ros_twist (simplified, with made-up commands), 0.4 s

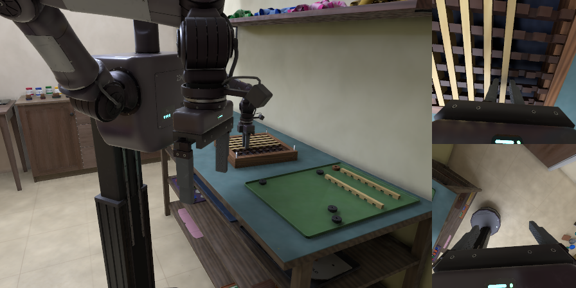R 433 -358 389, 0 0 -100, 0 -100 0, 110. L 127 668 64, 0 0 -100, 69 -72 0, 23. Base. Camera 642 -752 608, -41 85 -34, 90 44 0

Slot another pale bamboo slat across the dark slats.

right_twist: {linear: {x: 0.000, y: 0.000, z: 0.000}, angular: {x: 0.00, y: 0.00, z: 0.00}}
right_gripper: {position: 0.110}
left_twist: {linear: {x: 0.000, y: -0.001, z: 0.053}, angular: {x: 0.00, y: 0.00, z: 0.00}}
left_gripper: {position: 0.023}
cmd_vel: {linear: {x: 0.000, y: 0.000}, angular: {z: 0.000}}
